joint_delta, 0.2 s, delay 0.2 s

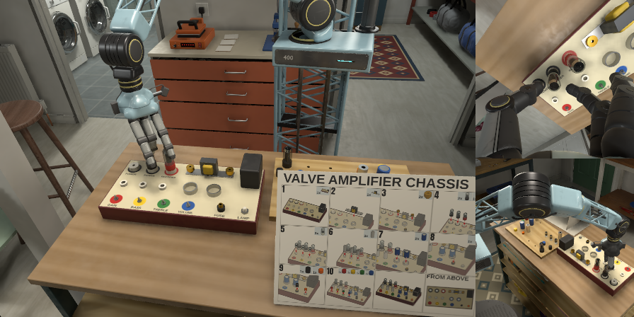R joints 61 53 46 92 -44 54 -55, 695 -387 158, 3 3 -100, 58 82 4, 43, tips 0 -34 175, 30 106 170, 0 32 177, -30 107 170. Torso joints 557. Base. Camera 1363 160 708, -74 -29 -61, -33 94 -5

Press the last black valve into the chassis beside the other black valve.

R514438534587514488536508t500495501i500517487m500504501r500517487 B500500500
